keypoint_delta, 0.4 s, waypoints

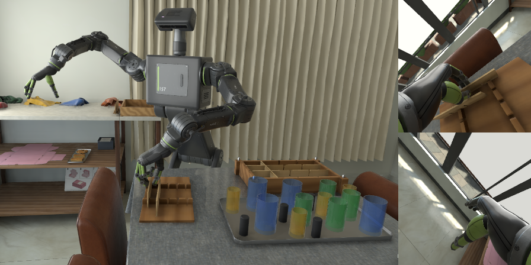R -704 213 1462, 0 100 0, -87 0 -49, 96, tips 15 -12 123, 21 106 124, 4 106 125, -13 107 122, -28 104 102. L -143 411 983, 0 100 0, 100 0 7, 9, tips 15 -35 124, 24 -58 125, 6 -59 126, -10 -40 66, -22 -39 59. Base. Camera 1219, 1 24 97, 100 -4 0

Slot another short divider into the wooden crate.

R500500500500500500500500500t500500500 L500501500491499499508499501t501492498i499504498m499504498r500500500l500500500 B500500500
